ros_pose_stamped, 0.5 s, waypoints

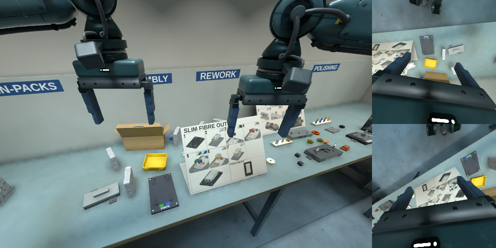R 385 -160 369, 0 0 -100, 0 100 0, 110. L 392 143 397, 0 0 -100, 0 100 0, 110. Base. Head 1 31. Camera 120 1 543, 86 1 -51, 1 -100 0
right_pose: {position: {x: 0.3845, y: -0.1601, z: 0.3686}, orientation: {x: 0.000, y: 1.000, z: 0.000, w: 0.000}}
right_gripper: {position: 0.1100}
left_pose: {position: {x: 0.3916, y: 0.1433, z: 0.3971}, orientation: {x: -0.001, y: 1.000, z: 0.000, w: 0.001}}
left_gripper: {position: 0.1100}
base: {forward: 0.0000, left: 0.0000, turn_left: 0.000}
head: {pan: 0.012, tilt: 0.534}

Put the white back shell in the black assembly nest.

right_pose: {position: {x: 0.3845, y: -0.1597, z: 0.3683}, orientation: {x: 0.000, y: 1.000, z: -0.001, w: 0.000}}
left_pose: {position: {x: 0.3911, y: 0.1434, z: 0.3961}, orientation: {x: -0.001, y: 1.000, z: 0.000, w: 0.000}}
base: {forward: 0.0724, left: -0.0773, turn_left: 0.089}
